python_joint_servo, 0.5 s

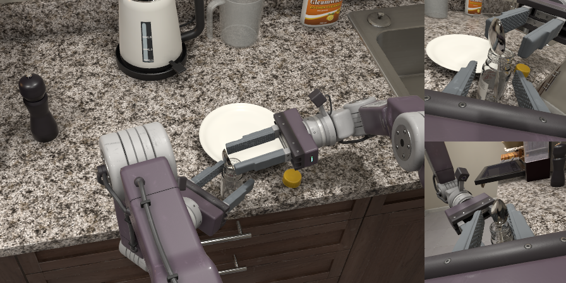R joints 3 86 49 78 89 43, 527 42 121, -9 98 -16, 100 9 2, 40. L joints 9 75 106 121 77 -2, 531 43 57, 62 -74 -24, -77 -64 0, 62. Torso joints 777. Camera -134 248 946, 64 -15 -75, -21 -98 2
right.servo_j([0.057, 1.509, 0.850, 1.358, 1.561, 0.753])
right.gripper.move(0.040)
left.servo_j([0.161, 1.317, 1.858, 2.115, 1.344, -0.030])
left.gripper.move(0.062)
torso.move(0.777)

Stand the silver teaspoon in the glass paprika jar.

right.servo_j([0.141, 1.490, 0.819, 1.301, 1.632, 0.788])
right.gripper.move(0.052)
left.servo_j([0.312, 1.223, 2.023, 1.979, 1.367, -0.098])
left.gripper.move(0.083)
